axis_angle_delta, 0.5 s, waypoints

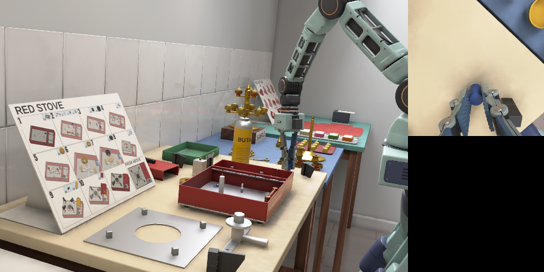R 404 -220 854, -11 8 -99, -57 -82 0, 19. Base. Camera 110 1331 1236, 37 -91 -19, -92 -39 8

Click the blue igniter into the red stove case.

position: 0.9 2.3 5.9; rotation: 0.00 -0.03 1.00 6.3; gripper: 0.9
base: 0.0 0.0 0.0
